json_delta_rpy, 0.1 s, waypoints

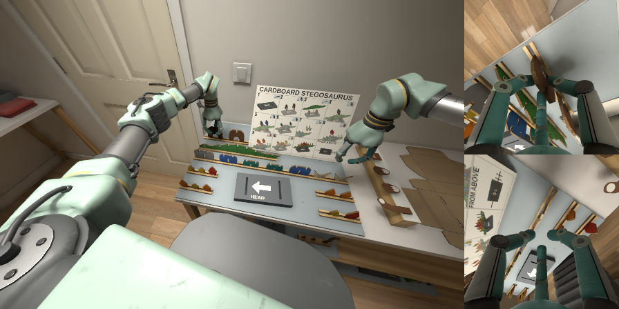R 579 -224 164, 0 0 -100, -99 -14 0, 24, tips 0 -20 147, 17 10 146, -17 10 146. L 646 329 73, 0 0 -100, 99 15 0, 23, tips 0 20 146, 16 -9 147, -17 -10 147. Base. Camera 101 28 586, 62 23 -75, 35 -94 0

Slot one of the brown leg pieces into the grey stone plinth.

{"right": {"position": {"x": -0.1, "y": -0.5, "z": -0.7}, "thumb": {"thumb_x": 0.0, "thumb_y": -0.1, "thumb_z": 0.1}, "index": {"index_x": 0.1, "index_y": 0.0, "index_z": 0.0}, "middle": {"middle_x": -0.1, "middle_y": 0.1, "middle_z": 0.1}}, "left": {"position": {"x": 2.6, "y": -1.2, "z": 2.0}, "rotation": {"roll": 0.0, "pitch": -0.1, "yaw": -0.5}, "grip": 0.10, "thumb": {"thumb_x": 0.0, "thumb_y": -3.5, "thumb_z": 0.0}, "index": {"index_x": -5.0, "index_y": 3.0, "index_z": 0.0}, "middle": {"middle_x": 5.0, "middle_y": 2.0, "middle_z": 0.0}}, "base": {"forward": -0.4, "left": -0.4, "turn_left": 0.0}}
